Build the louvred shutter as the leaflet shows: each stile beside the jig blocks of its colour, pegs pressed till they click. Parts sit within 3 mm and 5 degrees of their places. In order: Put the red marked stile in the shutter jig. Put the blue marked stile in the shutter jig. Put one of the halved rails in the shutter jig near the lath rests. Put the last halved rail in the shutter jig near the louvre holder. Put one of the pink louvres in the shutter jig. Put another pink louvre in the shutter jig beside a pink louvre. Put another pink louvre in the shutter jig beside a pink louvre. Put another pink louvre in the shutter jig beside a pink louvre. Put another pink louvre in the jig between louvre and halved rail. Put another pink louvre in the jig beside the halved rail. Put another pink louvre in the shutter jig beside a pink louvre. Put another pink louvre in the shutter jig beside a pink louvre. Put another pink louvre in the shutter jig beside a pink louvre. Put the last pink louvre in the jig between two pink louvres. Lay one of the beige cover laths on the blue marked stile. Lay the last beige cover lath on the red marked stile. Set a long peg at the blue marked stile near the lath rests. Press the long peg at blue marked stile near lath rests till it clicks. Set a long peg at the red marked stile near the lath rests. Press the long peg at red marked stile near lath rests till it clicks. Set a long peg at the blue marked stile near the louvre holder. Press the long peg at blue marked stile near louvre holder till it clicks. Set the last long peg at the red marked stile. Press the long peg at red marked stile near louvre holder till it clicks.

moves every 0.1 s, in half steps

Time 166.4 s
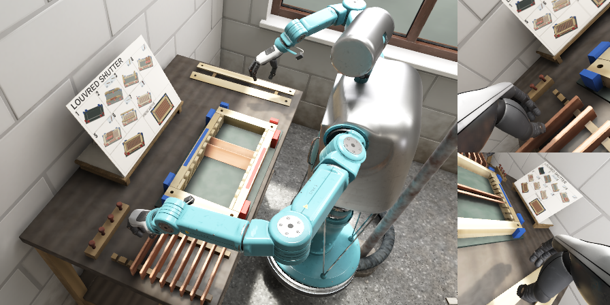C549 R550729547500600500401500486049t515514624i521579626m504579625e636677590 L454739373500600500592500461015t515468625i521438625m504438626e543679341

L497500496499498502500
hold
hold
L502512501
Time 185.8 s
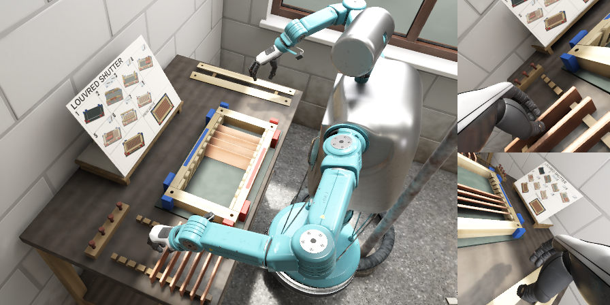C549 R550729547500600500401500486049t515514624i521579626m504579625e636676590 L468748366500600501593500462008t515465625i521441625m504442625e556680333

L500512500t500495500i500505500m500505500
Lt500495500i500505500m500505500
Lt499500500i500505500m500501500
Lt500495498i500502499m500501499
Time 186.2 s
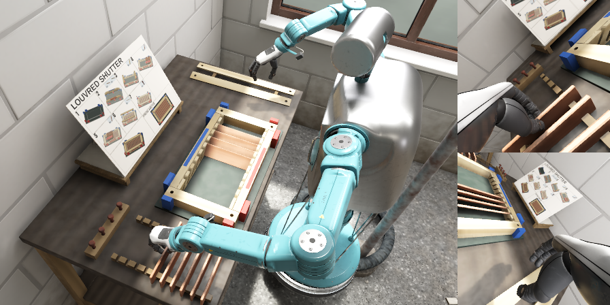C549 R550729547500600500401500486049t515514624i521579626m504579625e636676590 L468749366500600501592500462004t515464625i521445626m504444626e555681334

Lt501489496i499505497m500503498
L500492500t502482493i499508496m500505497
L500474500i499509496
L503450508501502498500i500510496
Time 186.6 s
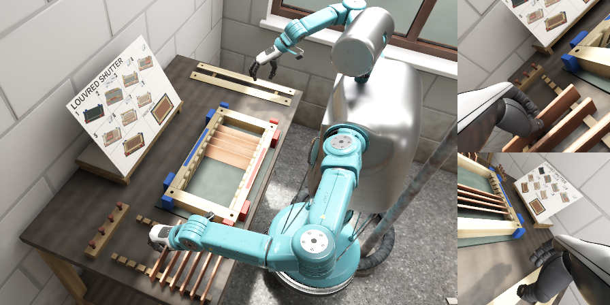C549 R550729547500600500401500486049t515514624i521579626m504579625e636676590 L468746366500600501593500462002t515461624i521444625m503444625e556680333

L509428522500508496500t501485495m501506498
L523432551497516492500
L540458589493528488500
L551486617490536484500
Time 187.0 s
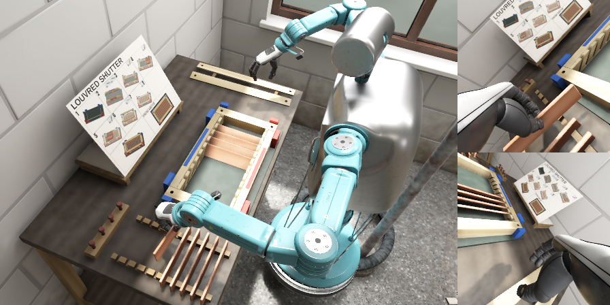C549 R550729547500600500401500486049t515514624i521579626m504579625e636676590 L475735380507600497586493449002t515461624i522445625m504444626e556679334

L554496629490540484500
L554498629488540483500
L556498630487540485500e432506541
L556498628486540487500
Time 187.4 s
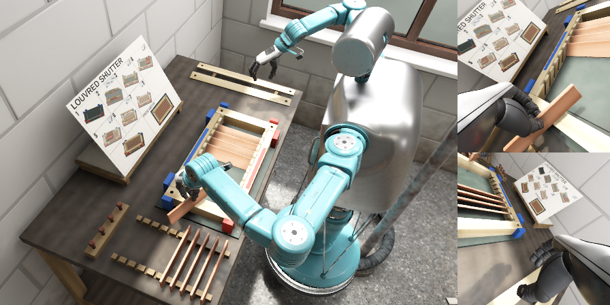C549 R550729547500600500401500486049t515514624i521579626m504579625e636676590 L486734406514598485567479428002t515461624i522445625m504444626e544682340

L558496629484540486500
L560500630484540486500
L557498631484540488500
L558498629482538491500
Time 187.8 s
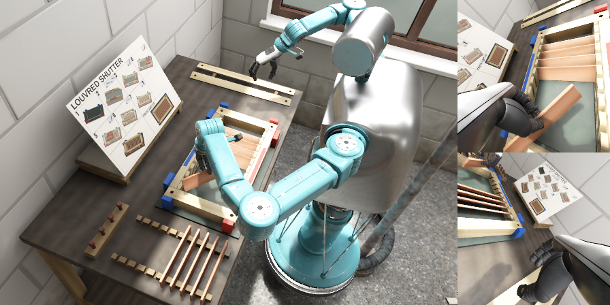C549 R550729547500600500401500486049t515514624i521579626m504579625e635676590 L497734429517594471545466417002t515461624i522445625m504444626e527683356

L558498629484538492500e426498624
L560500630483540494500e436492636
L560498630483540494500e449492651
L562498631482540496500e464494660
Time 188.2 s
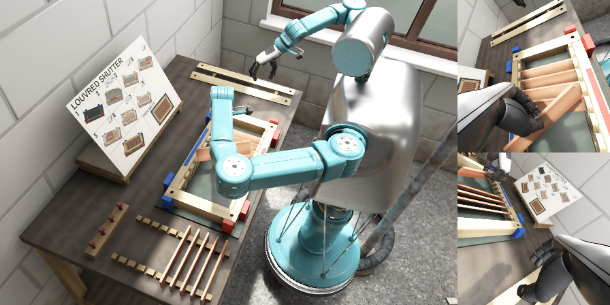C549 R550729547500600500401500486049t515514624i521579626m504579625e635676590 L510733458509588453515452414002t515461624i522445625m504444626e513683384

L563500629481540498500e483492667
L563500629480540500500e502490669
L563498629482540500500e522490670
L563500629481540502500e542490668
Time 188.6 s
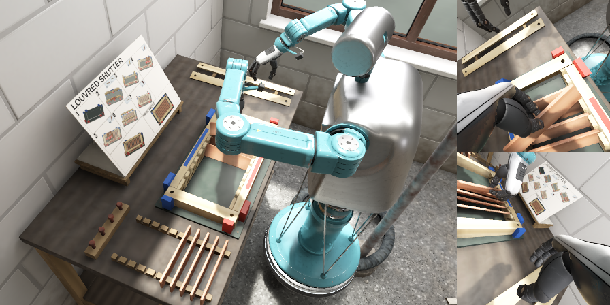C549 R550729547500600500401500486049t515514624i521579626m504579625e635676590 L523733484494580440491440421002t515461624i522445625m504444626e513681419

L564500627482540505500
L561506619484538506500
L554518605487534505500t502485494m500507496
L536530568489524504500
